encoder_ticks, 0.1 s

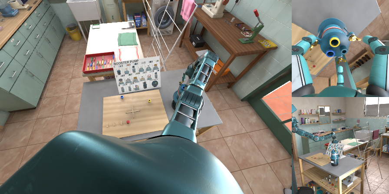R joints -4 56 52 22 -90 132, 654 59 297, -11 -17 -98, -56 -81 20, 132, tips 0 -77 151, 63 36 152, -63 37 153. Torso joints 798. Base. Head 34 57. Camera 88 40 899, 45 30 -84, 56 -83 0
2001,2684,2642,2294,1030,3550,132,0,-77,151,63,36,152,-63,37,153,798,0,0,2048,2439,2699

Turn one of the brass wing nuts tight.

2011,2642,2733,2296,981,3561,130,0,-72,152,63,37,152,-64,37,153,798,0,0,2048,2439,2699
